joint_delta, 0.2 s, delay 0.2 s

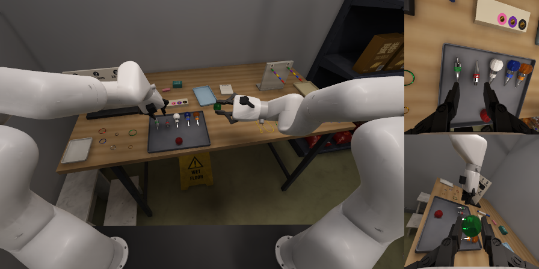R joints 32 7 -31 129 99 83 -167, 535 -84 182, 18 98 -4, 84 -13 53, 33. L joints 25 3 -12 120 8 39 26, 591 204 102, 28 -13 -95, 29 -93 22, 43. Camera -24 0 644, 66 0 -75, -1 -100 0

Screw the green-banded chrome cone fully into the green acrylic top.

R500500500500500500500467 L506576489428363544552500
